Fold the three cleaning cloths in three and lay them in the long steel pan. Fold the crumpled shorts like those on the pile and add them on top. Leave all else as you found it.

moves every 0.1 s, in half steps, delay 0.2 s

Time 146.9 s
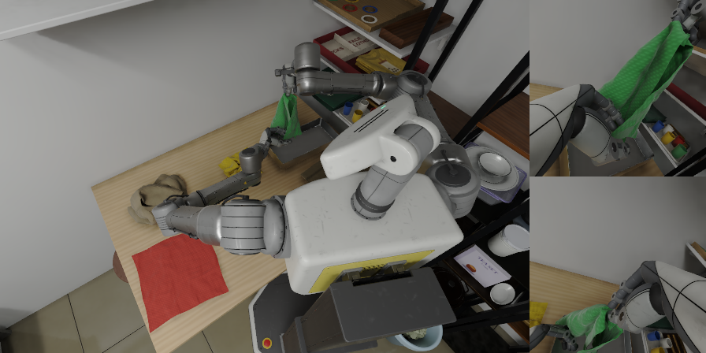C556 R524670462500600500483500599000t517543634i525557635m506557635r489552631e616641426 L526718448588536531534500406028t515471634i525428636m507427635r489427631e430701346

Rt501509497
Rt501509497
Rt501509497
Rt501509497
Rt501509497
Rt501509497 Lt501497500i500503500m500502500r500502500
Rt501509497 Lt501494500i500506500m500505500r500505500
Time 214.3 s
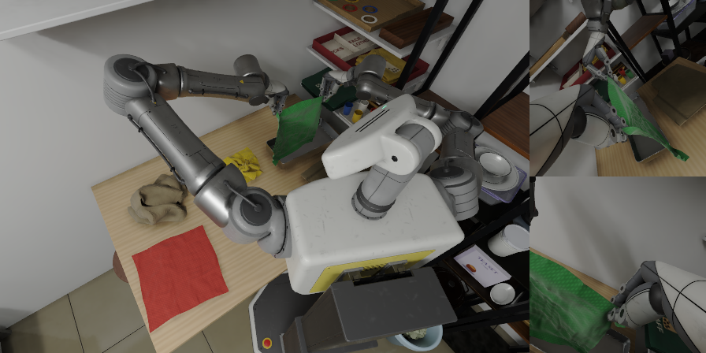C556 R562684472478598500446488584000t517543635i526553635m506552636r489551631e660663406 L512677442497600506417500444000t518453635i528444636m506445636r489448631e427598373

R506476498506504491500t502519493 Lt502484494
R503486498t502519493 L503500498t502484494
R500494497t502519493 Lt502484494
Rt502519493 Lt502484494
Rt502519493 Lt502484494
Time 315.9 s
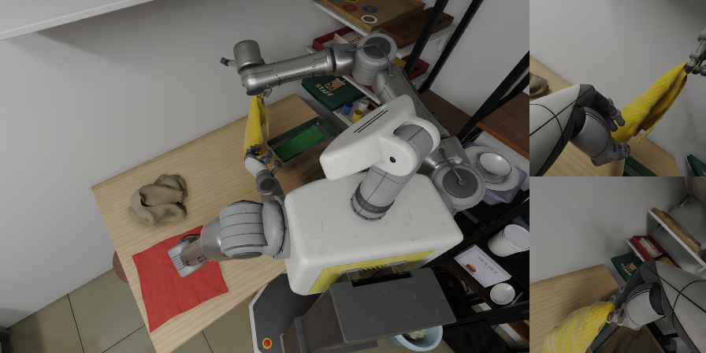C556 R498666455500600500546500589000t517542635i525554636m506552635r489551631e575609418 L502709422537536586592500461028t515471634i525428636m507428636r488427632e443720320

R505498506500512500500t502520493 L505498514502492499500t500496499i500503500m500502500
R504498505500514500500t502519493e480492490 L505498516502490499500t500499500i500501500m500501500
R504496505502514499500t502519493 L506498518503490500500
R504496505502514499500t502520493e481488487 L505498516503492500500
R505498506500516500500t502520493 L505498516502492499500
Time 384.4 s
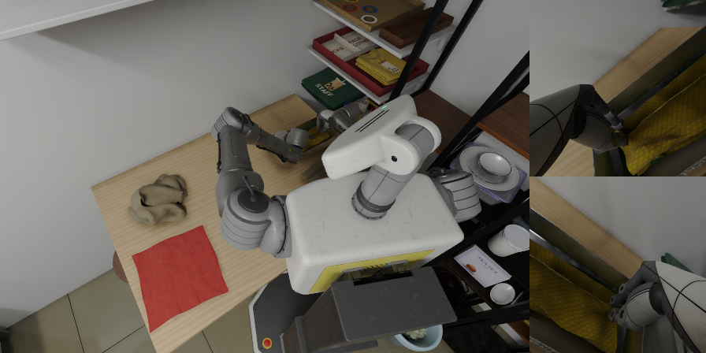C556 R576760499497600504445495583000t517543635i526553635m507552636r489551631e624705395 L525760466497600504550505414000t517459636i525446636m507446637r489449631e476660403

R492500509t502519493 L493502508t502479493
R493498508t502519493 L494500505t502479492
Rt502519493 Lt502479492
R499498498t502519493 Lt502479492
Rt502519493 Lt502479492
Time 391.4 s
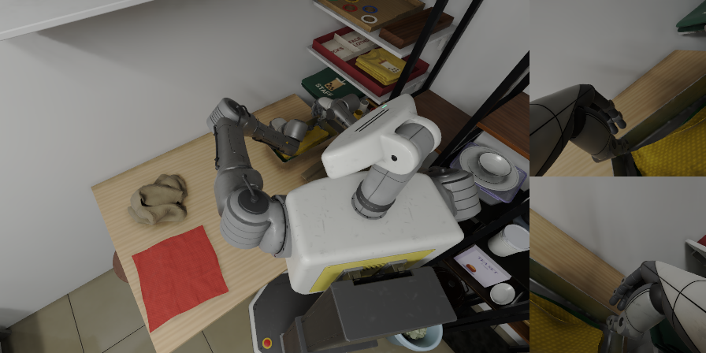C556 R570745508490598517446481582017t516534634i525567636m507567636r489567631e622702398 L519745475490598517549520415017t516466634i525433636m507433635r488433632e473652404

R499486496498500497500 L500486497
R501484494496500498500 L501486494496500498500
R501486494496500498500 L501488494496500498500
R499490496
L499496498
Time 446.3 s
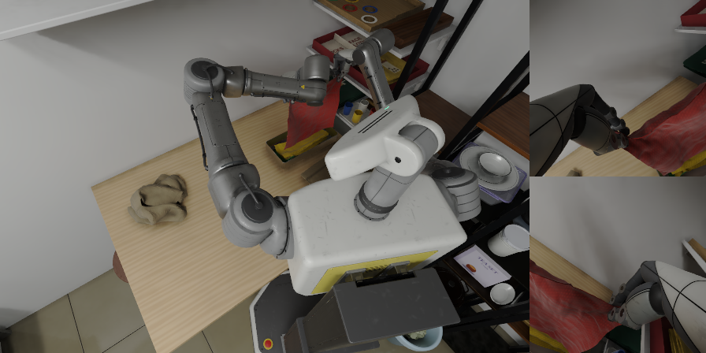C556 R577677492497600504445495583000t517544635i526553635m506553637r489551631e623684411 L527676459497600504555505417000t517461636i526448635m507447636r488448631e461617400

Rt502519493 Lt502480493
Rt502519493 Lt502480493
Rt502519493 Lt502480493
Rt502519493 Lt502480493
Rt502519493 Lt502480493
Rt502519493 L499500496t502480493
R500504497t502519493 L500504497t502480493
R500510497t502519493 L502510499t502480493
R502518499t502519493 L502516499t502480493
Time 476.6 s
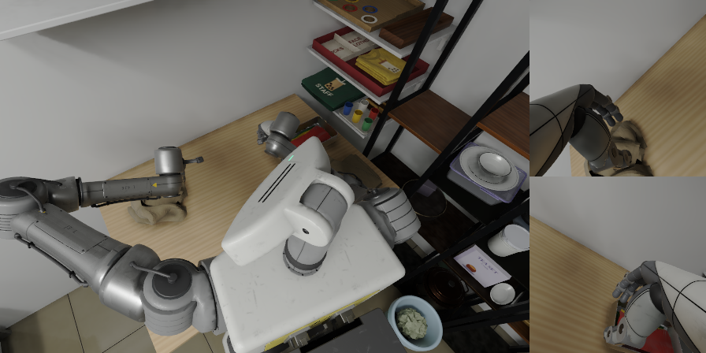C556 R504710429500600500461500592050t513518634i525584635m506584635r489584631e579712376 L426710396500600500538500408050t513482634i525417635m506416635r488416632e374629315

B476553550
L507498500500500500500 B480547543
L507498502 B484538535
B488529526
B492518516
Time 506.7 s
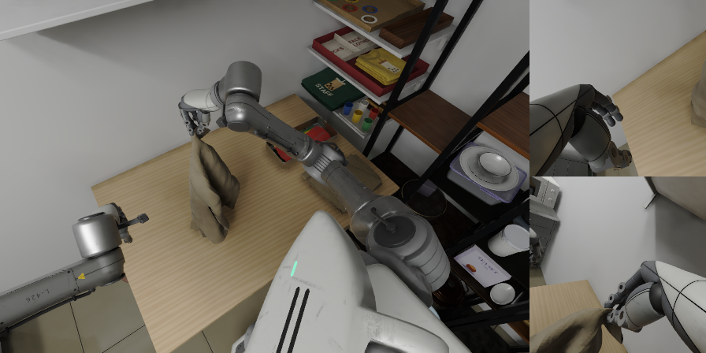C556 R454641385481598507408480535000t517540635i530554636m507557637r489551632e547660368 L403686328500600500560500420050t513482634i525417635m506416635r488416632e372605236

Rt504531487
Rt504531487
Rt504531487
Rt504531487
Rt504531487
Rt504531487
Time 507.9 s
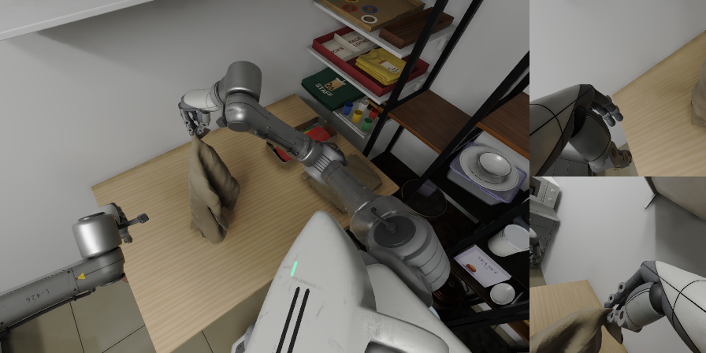C556 R454641385481598507408480535000t517540635i530554636m507557637r489551632e547660368 L403686328500600500560500420050t513482634i525417635m506416635r488416632e372605236

R498476487500488500500t504531487 L488496501506506491500t500498500i500501500m500500501
R496470481500486500500t504531487 L484496502509506488500t500493499i500502500m500501500
R495466479498482501500t504531487 L480496503512508486500t500501500i500499500m501500500
R495464479498480501500t504531487 L481496504511510484500t500496499i500503499m500502499
R495464479500480500500t504531487 L480498503511510484500t500503500i500500501m500502500
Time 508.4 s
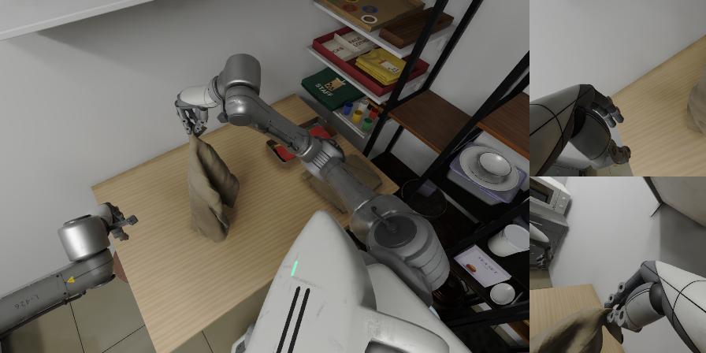C556 R453636382481598506406480526000t517540635i530554636m507557637r489551632e546657369 L400685329507600505556500417039t514475634i525421635m506419635r488421632e372605232

R495464479500480500500t504531487 L481496504511508484500i500500501
R496468481497480500500t504531487 L479496505511508484500
R496468481498480501500t504531487 L483498507510510483500
R496470481500480500500t504531487 L483498507510508483500
R496472481500480500500t504531487 L483498507510508483500
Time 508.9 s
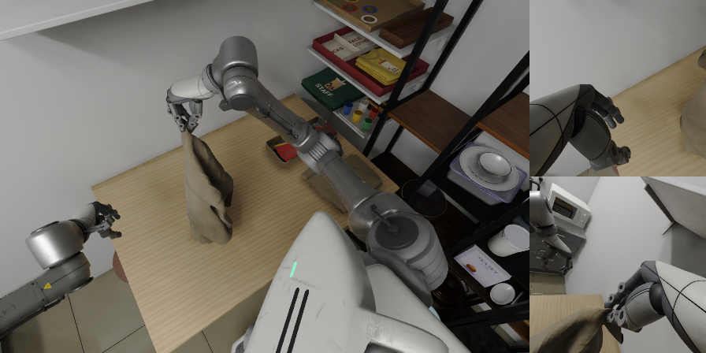C556 R451628377480598502402480509000t517540635i530554636m507557637r489551632e542651372 L395685331522597512549500413040t514477634i525421636m507422635r488421632e371606223

R497476482500480500500t504531487 L485500506508508484500
R498478484498480501500t504531487 L486500508508508484500
R498482487498480501500t504531487 L487500509508508484500
R498486487498480501500t504531487 L488498511508508484500
R498488487500482500500t504531487 L491500512507508485500
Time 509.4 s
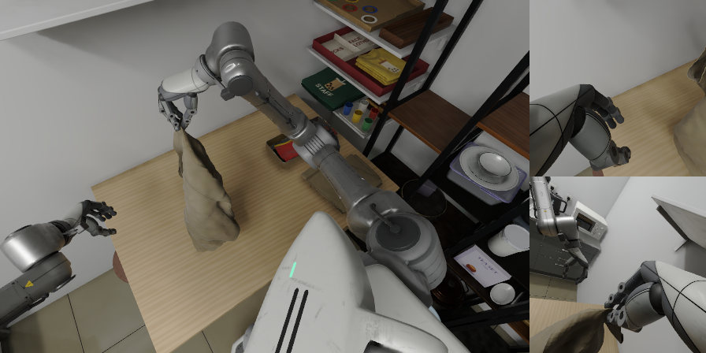C556 R449622372480598498402480491000t517540635i530554636m507557637r489551632e539646373 L391685334538591517542500409040t514477634i525421636m507422635r488421632e370606220

R499490486500482500500t504531487 L489500513507508485500
R501492487500480500500t504531487 L495502514505508484500
R501492487499480498500t504531487 L491500514507506485500e522428588
R502492489499480498500t504531487 L486498515507504485500e526440590
R499492488498480501500t504531487 L487498512505506486500e528456586
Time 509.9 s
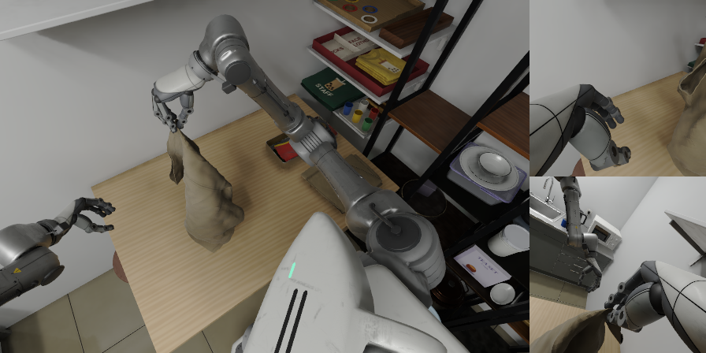C556 R447621369481598495406480474000t517540635i530554636m507557637r489551632e536643374 L388686338552583519534500406040t514477634i525421636m507422635r488421632e372597228

R498492487498480501500t504531487 L488500511505508486500e523484575
R498494487500480500500t504531487 L490502510504508485500e515508558
R499494488500480500500t504531487 L490504510505508484500e509528546
R499492488500480500500t504531487e492484503 L491504512505508484500e505538541
R501492487500480500500t504531487e502474509 L491506512505508484500e504546536
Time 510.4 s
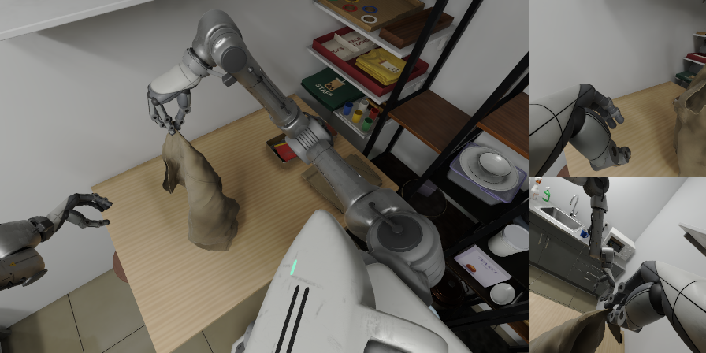C556 R446620366482598491412480457000t517540635i530554636m507557637r489551632e533641373 L384686341564574519529500404040t514477634i525421636m507422635r488421632e377588246

R502494489500478500500t504531487e500474507 L492504513504510482500e506550535
R501496492500478500500t504531487 L492504513503510483500e507554532
R501496492500480500500t504531487 L491504514504508485500e505560531
R500496490500480500500t504531487 L491506512504508485500e507562527
R501494492500482500500t504531487e492480503 L492504509504506485500e509562526
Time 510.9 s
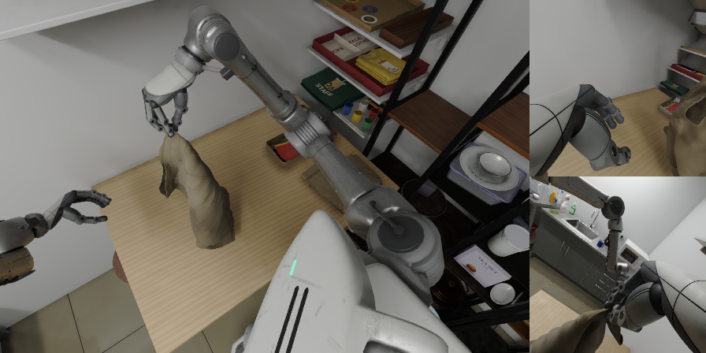C556 R445619364484598488421480441000t517540635i530554636m507557637r489551632e532636375 L382687345576563515520500402040t514477634i525421636m507422635r488421632e378598253

R501496492499484498500t504531487e499476506 L495504506503506488500e508556521
R502494496499490498500t504531487e502476506 L498500507501504492500e509550516
R505498496500494500500t504531487
Rt504531487 L504498499502500499500
Rt504531487
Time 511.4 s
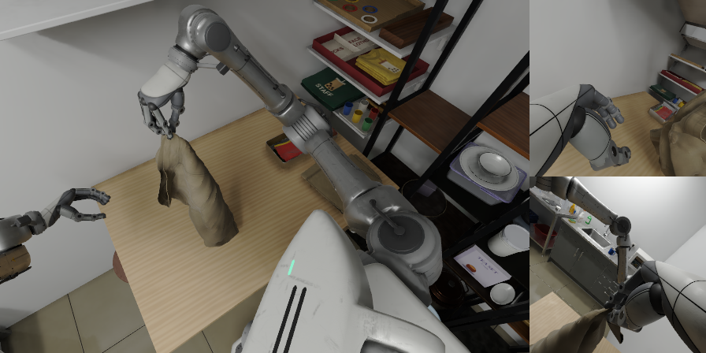C556 R445619362486598486430480432000t517540635i530554636m507557637r489551632e531632375 L380688348583554512515500401040t514477634i525421636m507422635r488421632e379610257

Rt504531487 L503498498
Rt504531487
Rt504531487
Rt504531487
Rt504531487 L505496496
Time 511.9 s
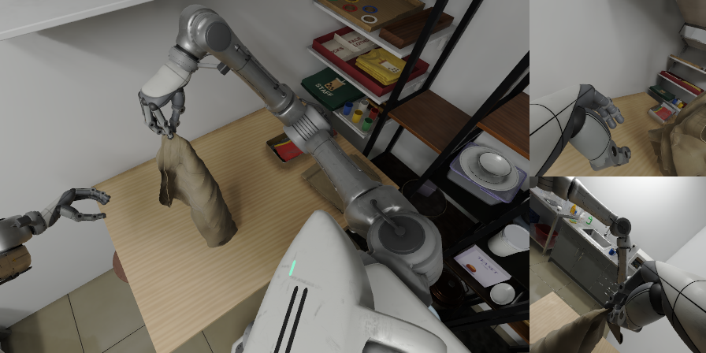C556 R445619362486598486430480431000t517540635i530554636m507557637r489551632e531632375 L380688348583554513515500401040t514477634i525421636m507422635r488421632e379611257

Rt504531487
Rt504531487
Rt504531487
Rt504531487
Rt504531487
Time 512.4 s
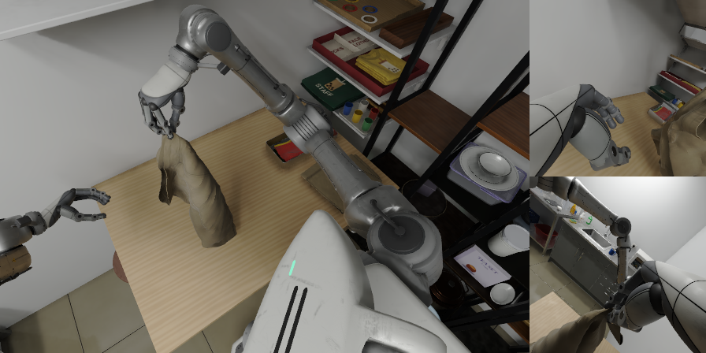C556 R445619362486598486430480431000t517540635i530554636m507557637r489551632e531632375 L380688348583554513515500401040t514477634i525421636m507422635r488421632e379611257

Rt504531487
Rt504531487
Rt504531487
Rt504531487
Rt504531487
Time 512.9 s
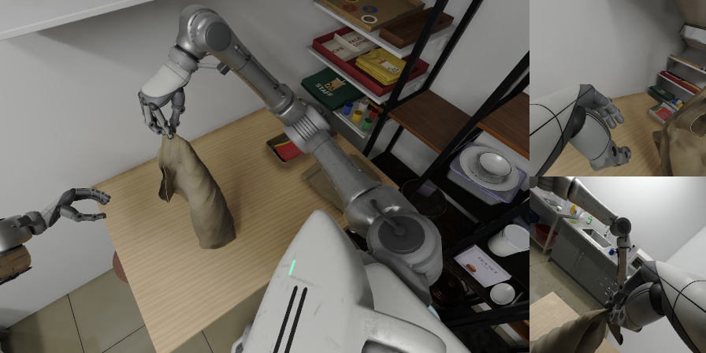C556 R445619362486598486430480431000t517540635i530554636m507557637r489551632e531632375 L380688348583554513515500401040t514477634i525421636m507422635r488421632e379611257

Rt504531487
Rt504531487
Rt504531487
Rt504531487
Rt504531487
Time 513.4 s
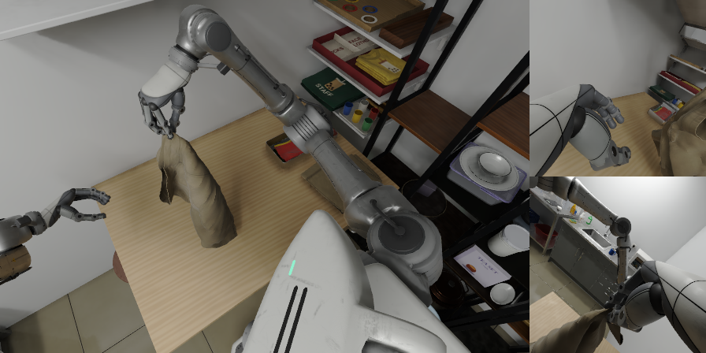C556 R445619362486598486430480431000t517540635i530554636m507557637r489551632e531632375 L380688348583554513515500401040t514477634i525421636m507422635r488421632e379611257

Rt504531487
Rt504531487
Rt504531487
Rt504531487
Rt504531487
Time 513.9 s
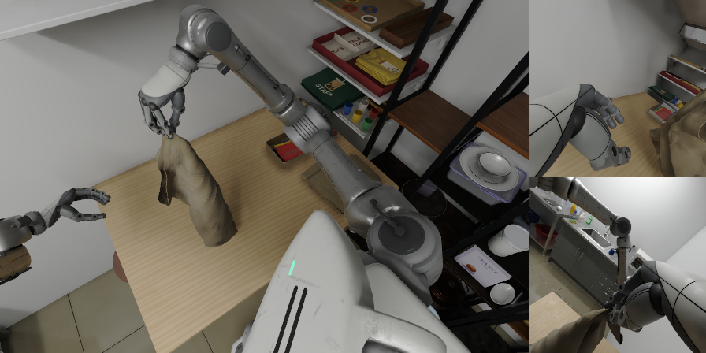C556 R445619362486598486430480431000t517540635i530554636m507557637r489551632e531632375 L380688348583554513515500401040t514477634i525421636m507422635r488421632e379611257

Rt504531487
Rt504531487
Rt504531487
Rt504531487
Rt504531487
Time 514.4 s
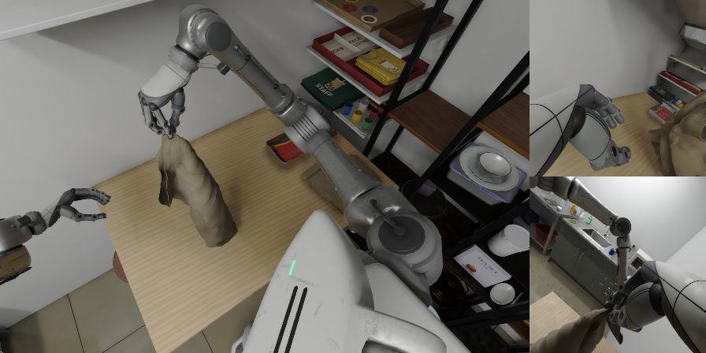C556 R445619362486598486430480431000t517540635i530554636m507557637r489551632e531632375 L380688348583554513515500401040t514477634i525421636m507422635r488421632e379611257

Rt504531487
Rt504531487
Rt504531487
Rt504531487
Rt504531487
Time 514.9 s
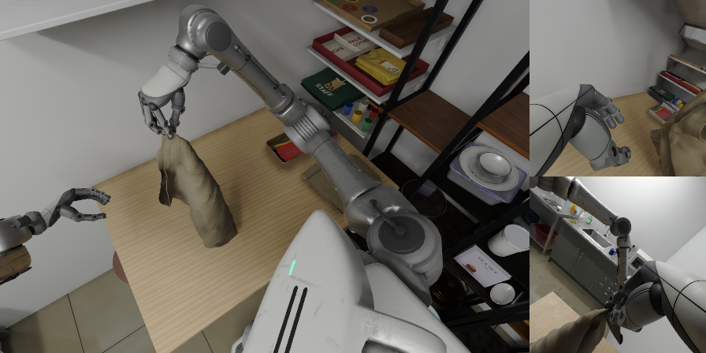C556 R445619362486598486430480431000t517540635i530554636m507557637r489551632e531632375 L380688348583554513515500401040t514477634i525421636m507422635r488421632e379611257

Rt504531487
Rt504531487
Rt504531487
Rt504531487
Rt504531487
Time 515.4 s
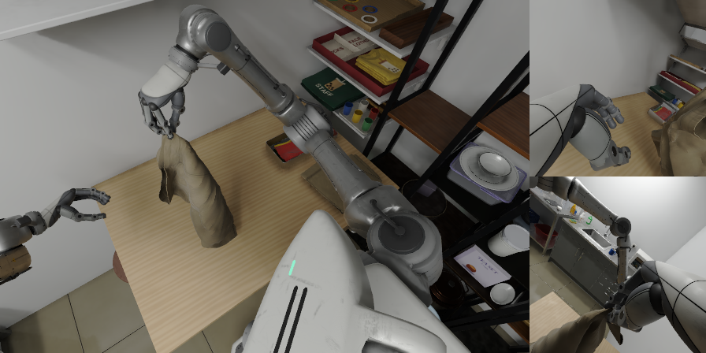C556 R445619362486598486430480431000t517540635i530554636m507557637r489551632e531632375 L380688348583554513515500401040t514477634i525421636m507422635r488421632e379611257

Rt504531487
Rt504531487
Rt504531487
Rt504531487
Rt504531487
Rt504531487
Rt504531487
Rt504531487
Rt504531487
Rt504531487
Rt504531487
Rt504531487
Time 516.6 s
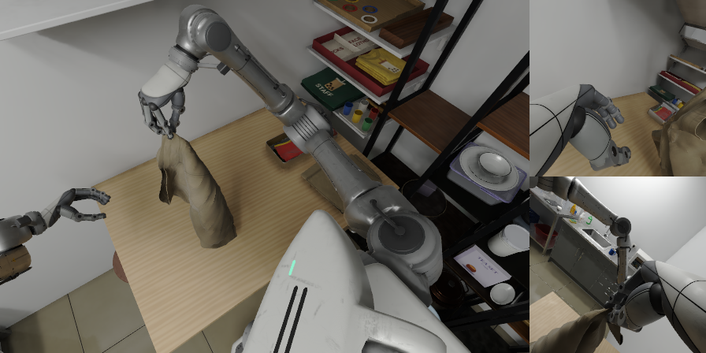C556 R445619362486598486430480431000t517540635i530554636m507557637r489551632e531632375 L380688348583554513515500401040t514477634i525421636m507422635r488421632e379611257

Rt504531487
Rt504531487
Rt504531487
Rt504531487
Rt504531487
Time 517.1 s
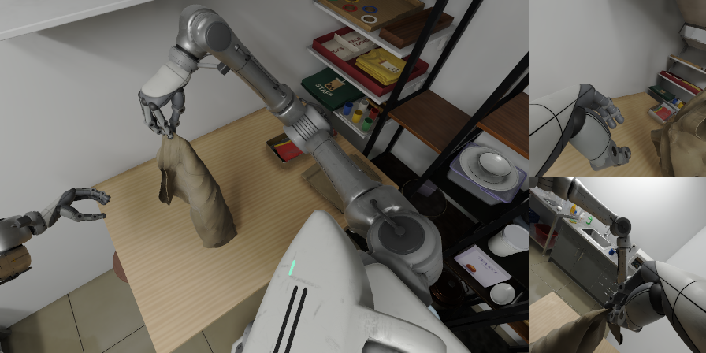C556 R445619362486598486430480431000t517540635i530554636m507557637r489551632e531632375 L380688348583554513515500401040t514477634i525421636m507422635r488421632e379611257

Rt504531487 L504498499
Rt504531487 L507502502502498499500
Rt504531487 L512508509504496499500
Rt504531487 L516516518507492500500
Rt504531487 L520524527512488499500
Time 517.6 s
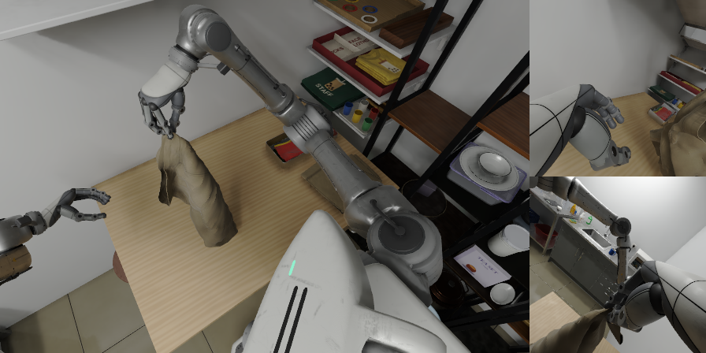C556 R445619362486598486430480431000t517540635i530554636m507557637r489551632e531632375 L380688348583554513515501401040t514477634i525421636m507422635r488421632e379611257

Rt504531487 L524528532513482498500e501552494
Rt504531487 L526534535513478498500e501558484
Rt504531487 L527536537512476499500e502564486
R503496498t504531487 L529538536510472497500e503570483
Rt504531487 L527538533508470497500e505570479
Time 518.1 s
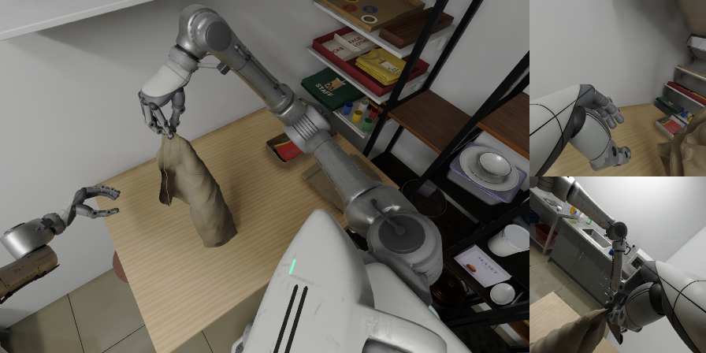C556 R445619362486598486430480431000t517540635i530554636m507557637r489551632e531632375 L384695356582551528527509404040t514477634i525421636m507422635r488421632e379620255

Rt504531487 L526540528504470495500e508574477
Rt504531487 L524538522498470494500e510576473
Rt504531487 L524536512492472493500e510578463
Rt504531487 L523528501490476493500
Rt504531487 L522522489488482491500
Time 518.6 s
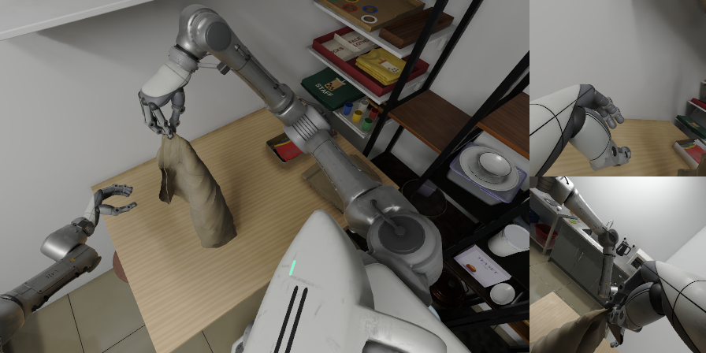C556 R445619362486598486430480431000t517540635i530554636m507557637r489551632e531632375 L389704365575546548548513413040t514477634i525421636m507422635r488421632e379637248

Rt504531487 L520512480487488489500
Rt504531487 L520504470487494489500e519562451
Rt504531487 L519494461488500491500e519558449
Rt504531487 L520486453491506494500e516548448
Rt504531487 L515478447493512498500e516542448
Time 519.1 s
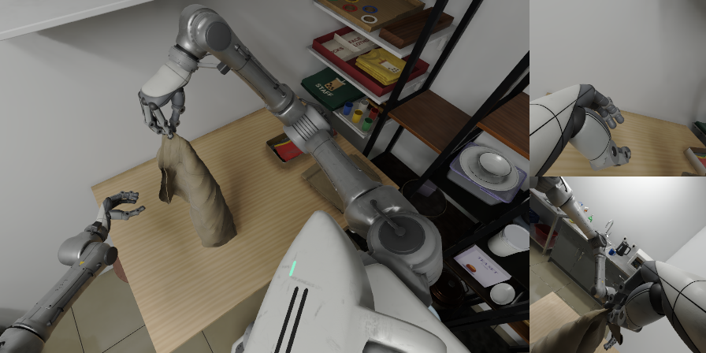C556 R445619362486598486430480431000t517540635i530554636m507557637r489551632e531632375 L393711364570546555562499421040t514477634i525421636m507422635r488421632e383655234

Rt504531487 L512474439497516500500e518538450
Rt504531487 L511468435502520499500e519534451
Rt504531487 L510466436504520499500e520532456
Rt504531487 L507464438506520501500e519528461
Rt504531487 L504468445507518502500e517524470
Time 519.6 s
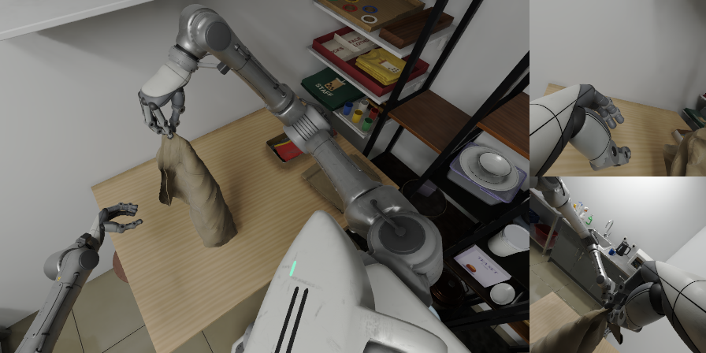C556 R445619362486598486430480431000t517540635i530554636m507557637r489551632e531632375 L397707350576547546555492417040t514477634i525421636m507422635r488421632e387666218

Rt504531487 L502470452510516503500e515518477
Rt504531487 L502476462508512501500e511514484
Rt504531487 L504482472506510501500e508510491
Rt504531487 L504490485
Rt504531487 L504494495
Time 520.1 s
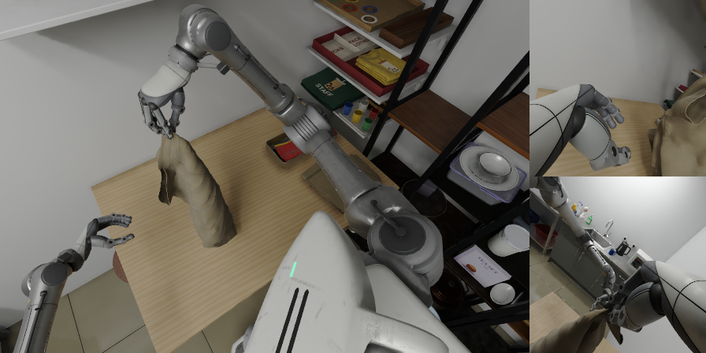C556 R445619362486598486430480431000t517540635i530554636m507557637r489551632e531632375 L397700335581546537542498409040t514477634i525421636m507422635r488421632e391671208

Rt504531487
Rt504531487
Rt504531487
Rt504531487
Rt504531487
Rt504531487
Rt504531487
Rt504531487
Rt504531487
Rt504531487
Rt504531487
Rt504531487 Lm500499500
Rt504531487 L504492499t499504500i500496499m500496500r500496500
Rt504531487 L510484500500498500500t499507500i500493499m500492500r500493500
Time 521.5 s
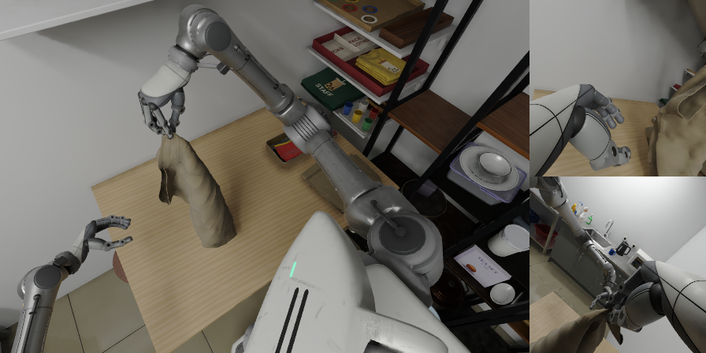C556 R445619362486598486430480431000t517540635i530554636m507557637r489551632e531632375 L398698333582545535539500408040t514477634i525421636m507422635r488421632e391672207

Rt504531487 L518474504502494499500t499508500i500492499m500492500r500492500
Rt504531487 L524466505502492499500i500495500
Rt504531487 L526460508502490499500
Rt504531487 L529456509502488499500
Rt504531487 L532454509502488499500
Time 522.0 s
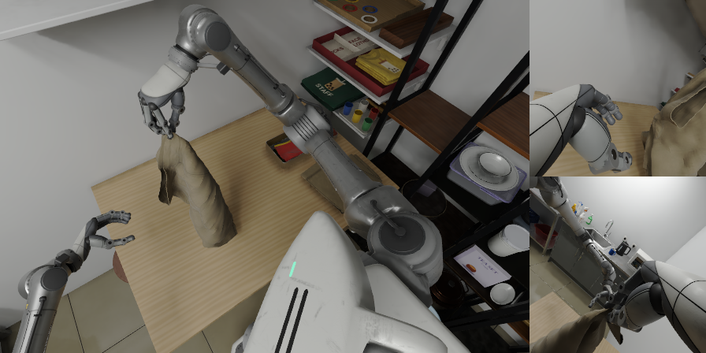C556 R445619362486598486430480431000t517540635i530554636m507557637r489551632e531632375 L400693334581544538543500410057t513485634i525413635m507413635r488412632e391671205

Rt504531487 L532454509502488499500
Rt504531487 L532454509502490499500
Rt504531487 L533454511502490496500
Rt504531487 L530456510502490496500
Rt504531487 L529458509503490498500
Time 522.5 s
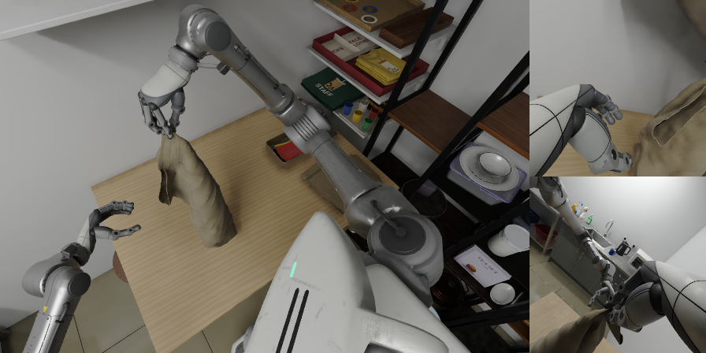C556 R445619362486598486430480431000t517540635i530554636m507557637r489551632e531632375 L407681337577543547552500414057t513486634i525413635m507412635r488412632e391670203

Rt504531487 L525464507502492499500
Rt504531487 L521472505502494499500
Rt504531487 L514482502500496500500
Rt504531487
Rt504531487
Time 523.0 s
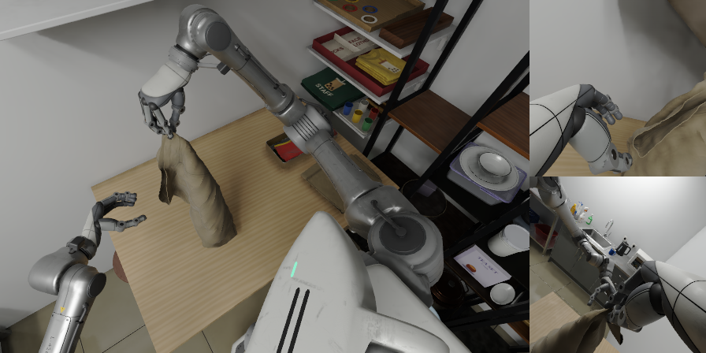C556 R445619362486598486430480431000t517540635i530554636m507557637r489551632e531632375 L412673339574541553558500418057t513486634i525413635m507412635r488412632e395676205

Rt504531487
Rt504531487
Rt504531487 L507500500500498500500
Rt504531487 L511500502502492499500
Rt504531487 L518502504502488499500
Rt504531487 L525502507500484500500
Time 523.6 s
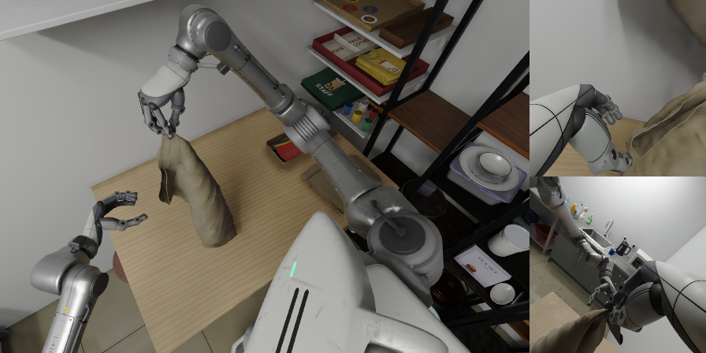C556 R445619362486598486430480431000t517540635i530554636m507557637r489551632e531632375 L413672340573541554559500420057t513486634i525413635m507412635r488412632e396677206

Rt504531487 L529504509500482500500
Rt504531487 L530504510500482500500
Rt504531487 L528506511500484500500
Rt504531487 L527506513500484500500
Rt504531487 L528506514502486499500
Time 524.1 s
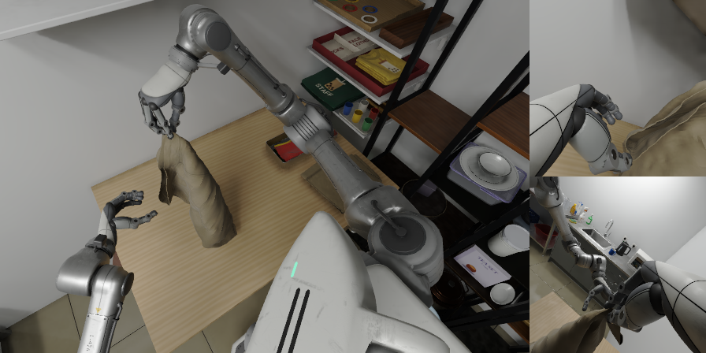C556 R445619362486598486430480431000t517540635i530554636m507557637r489551632e531632375 L419674342565541564570500429057t513486634i525413635m507412635r488412632e409689210

Rt504531487 L528506514502488499500
Rt504531487 L526508515500490500500
Rt504531487 L523508518500492500500
Rt504531487 L521510519500492500500
Rt504531487 L520512520500494500500
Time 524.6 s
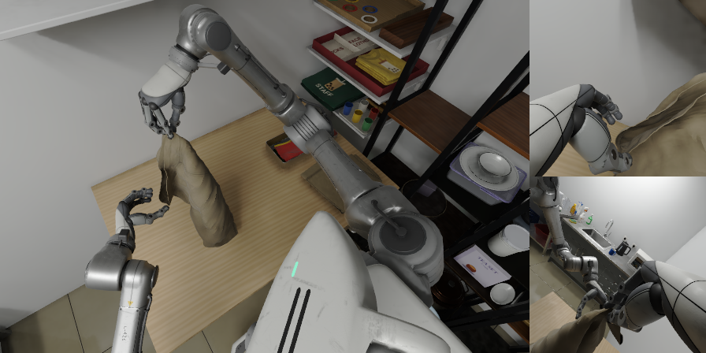C556 R445619362486598486430480431000t517540635i530554636m507557637r489551632e531632375 L425676347557540571578500437057t513486634i525413635m507412635r488412632e423698216

Rt504531487 L518512521500494500500
Rt504531487 L518510521501496502500
Rt504531487 L514510519
Rt504531487 L511506514500498500500
Rt504531487 L506504508
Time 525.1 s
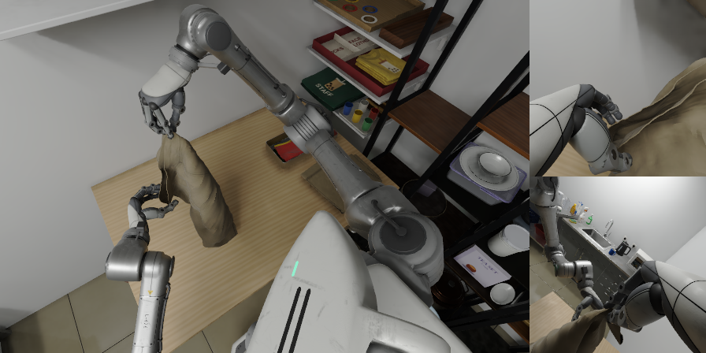C556 R445619362486598486430480431000t517540635i530554636m507557637r489551632e531632375 L429679353554540574581500441057t513486634i525413635m507412635r488412632e432702222

Rt504531487
Rt504531487
Rt504531487
Rt504531487
Rt504531487
Rt504531487
Rt504531487 L500498497
Rt504531487
Rt504531487
Rt504531487 L500498497
Rt504531487
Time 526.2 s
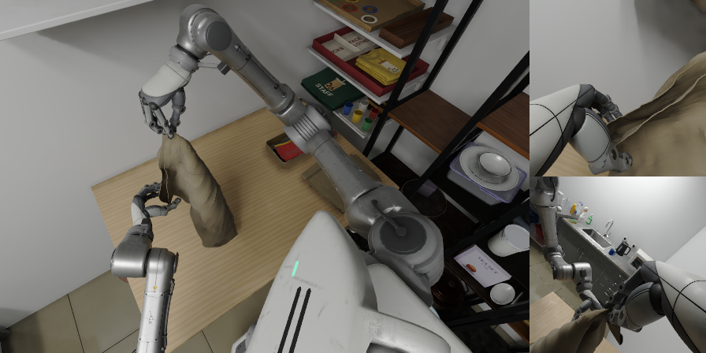C556 R445619362486598486430480431000t517540635i530554636m507557637r489551632e531632375 L430680355553540574581500442057t513486634i525413635m507412635r488412632e434703225

Rt504531487
Rt504531487 Lt500497500i500502500m500502500r500502500
Rt504531487 Lt501494500i500505500m500505500r500505500
Rt504531487 Li500505500
Rt504531487 Li500505500m500505500r500505500
Rt504531487 Lt500497500i500505500m500505500r500505500
Rt504531487 Lt500497500i500504500m500505500r500506500
Rt504531487 Li500504500m500505500r500506500
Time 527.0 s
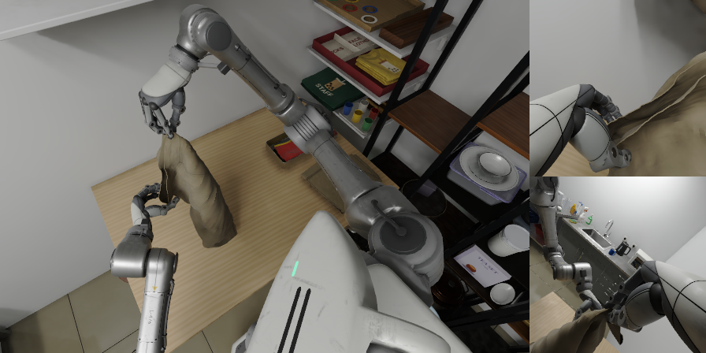C556 R445619362486598486430480431000t517540635i530554636m507557637r489551632e531632375 L430680355553540574581500442047t514480634i525418635m507418635r488417632e434703224

Rt504531487 Lt500497500i500504500m500505500r500506500
Rt504531487 Lt500497500i500504500m500505500r500506500
Rt504531487 Lt500497500i500504500m500505500r500506500
Rt504531487 Lt500497500i500504500m500505500r500506500
Rt504531487 Lt500497500i500504500m500505500r500506500
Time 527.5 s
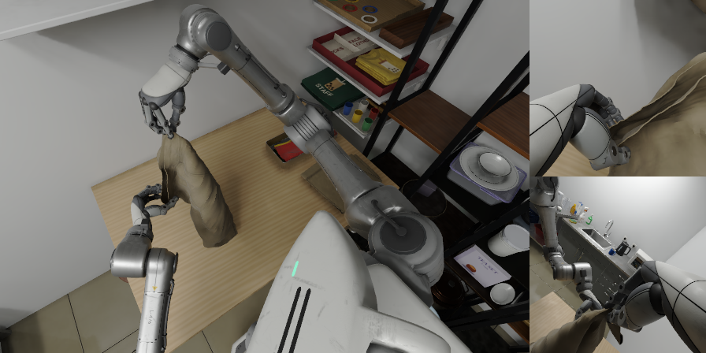C556 R445619362486598486430480431000t517540635i530554636m507557637r489551632e531632375 L430680355553540574581500442035t514476634i525425635m507426635r488427632e434703224

Rt504531487 Lt501497500i500504500m500505500r500506500
Rt504531487 Lt501496500i500504500m500505500r500506500
Rt504531487 Li500504500m500505500r500506500
Rt504531487 Lt501496500i500504500m500505500r500506500
Rt504531487 Lt501496501i500505500m500505500r500506500
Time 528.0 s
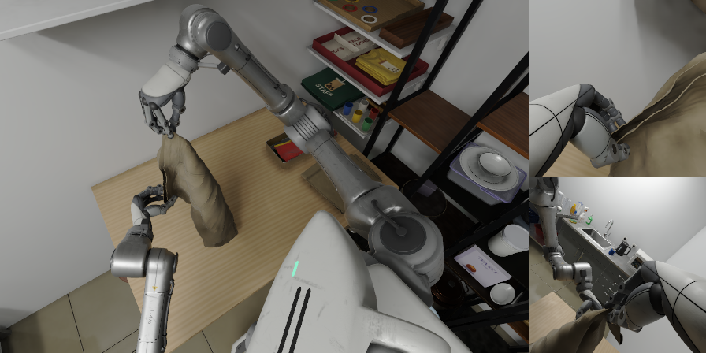C556 R445619362486598486430480431000t517540635i530554636m507557637r489551632e531632375 L430680355553540574581500442024t515472634i525431635m507433635r488436632e434703224

Rt504531487 Li500505500m500505500r500506499
Rt504531487 Lt501496500i500505500m500505500r500506499
Rt504531487 Lt501494500i500505500m500506500r500505500
Rt504531487 Lt501494500i500505500m500506500
Rt504531487 Lt501495500i500505500m500506500
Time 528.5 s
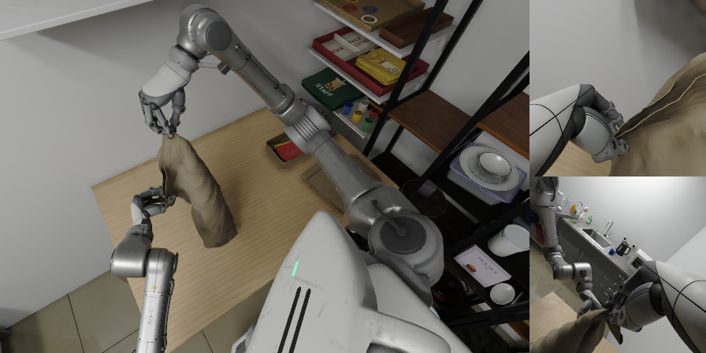C556 R445619362486598486430480431000t517540635i530554636m507557637r489551632e531632375 L430680355553540574581500442011t516467635i525438635m507441636r488446631e434703224

Rt504531487 Lt501494500i500506500
Rt504531487 Lt501494500i500506499
Rt504531487 Lt501493500m500503499
Rt504531487 Lt501495499i499502499
Rt504531487 Lt502485495i497507497m499506496
